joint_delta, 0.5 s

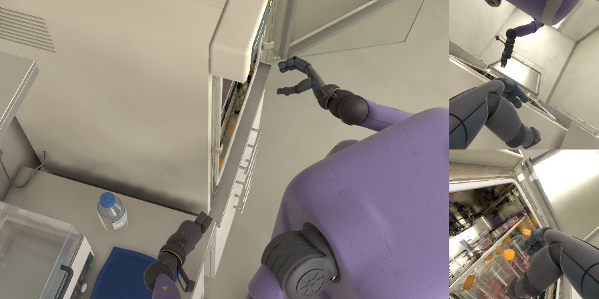R joints 28 22 -50 117 -15 -59 129, 501 -31 1283, 54 78 -31, 82 -57 -1, 60, tips 17 3 106, 26 78 107, 7 78 107. L joints -31 49 2 105 -55 40 67, 309 322 1077, 47 -32 -82, -31 81 -50, 50, tips 17 -8 105, 26 -73 106, 7 -73 106. Torso joints 628. Camera -178 545 2505, 41 -25 -88, -47 -88 3

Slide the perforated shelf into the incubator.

done
